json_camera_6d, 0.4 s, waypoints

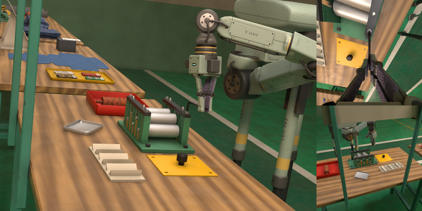R 133 2 1547, -4 100 5, 82 0 57, 3. Base. Camera 474, 13 -97 -22
{"arm": {"position": [0.133, 0.002, 1.547], "rotation": [-0.570, -0.064, 0.819, 0.821, 0.002, 0.571], "gripper": 0.003}, "base": [0.000, 0.000, 0.000]}

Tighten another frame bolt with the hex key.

{"arm": {"position": [0.135, -0.006, 1.546], "rotation": [-0.569, -0.065, 0.820, 0.822, 0.001, 0.570], "gripper": 0.000}, "base": [0.000, 0.000, 0.000]}
